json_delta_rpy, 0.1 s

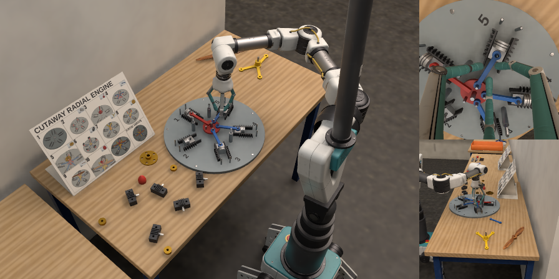R 566 -159 58, 6 -2 -100, -99 -11 -6, 27, tips 0 -20 200, 17 10 200, -17 10 200. Base. Camera -163 893 1346, 39 -52 -76, -80 -59 -1

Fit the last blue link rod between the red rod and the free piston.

{"arm": {"position": {"x": 14.6, "y": -18.3, "z": 4.5}, "rotation": {"roll": 0.5, "pitch": 0.5, "yaw": 5.3}, "grip": 0.16}}
